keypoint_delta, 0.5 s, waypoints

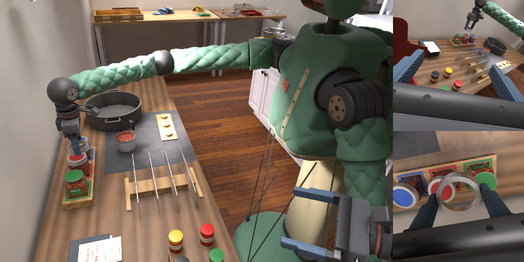R -404 587 775, 1 100 0, 31 0 -95, 69. L 198 425 349, -88 18 45, 42 -14 89, 110. Base. Camera 784, 1 56 83, 100 -2 0

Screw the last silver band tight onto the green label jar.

R488543436490500478509499517 L500500500500500500500500500 B500500500
